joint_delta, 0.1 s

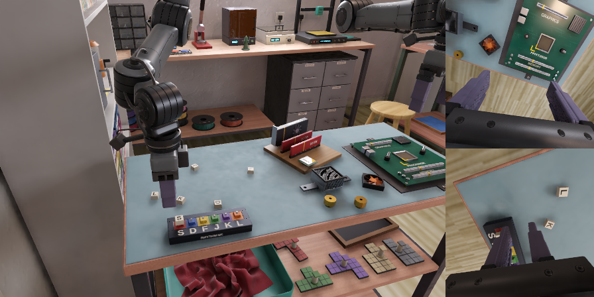R joints 8 18 27 66 -52 -75 -53, 412 -487 70, 1 0 -100, -96 28 -1, 30. L joints 18 -4 -12 85 1 -103 12, 525 139 217, 0 0 -100, 0 100 0, 94. Torso joints 701. Base. Camera 908 -599 472, -78 38 -50, 43 90 0

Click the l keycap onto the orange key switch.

R434477549551503507498500 L499500500500500501500500 B500500500
